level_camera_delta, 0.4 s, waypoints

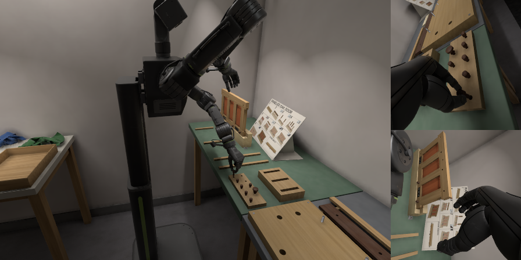R 183 215 1056, 30 95 -4, 40 -9 91, 63, tips 13 2 104, 18 77 105, 3 77 105, -11 77 102, -23 78 90. L 191 582 851, 0 100 -1, -62 1 78, 2, tips 13 -28 104, 14 -49 105, 6 -37 53, -8 -34 48, -18 -35 43. Base. Camera 640, 0 39 92, 100 0 0

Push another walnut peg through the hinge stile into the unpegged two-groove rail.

R500500500500500500501t500500500m500500500r500500500 L500483557510507486498t501489496i501510496m500499499r500499499l500500499 B500500500
